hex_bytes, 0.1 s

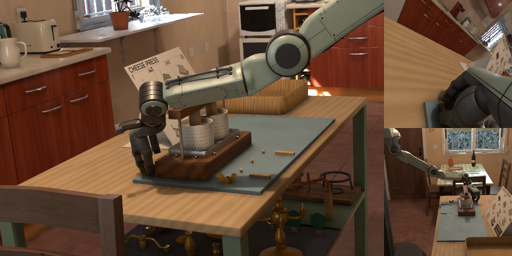R -165 539 1665, 7 99 12, -35 -9 93, 10, tips 20 41 149, 30 70 150, 8 69 150, -13 48 79. Base. Camera 574, -2 25 97, 100 8 0

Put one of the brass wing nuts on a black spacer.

800800800800800800EC580182E7FC80080080080080E7FD800800800800800800
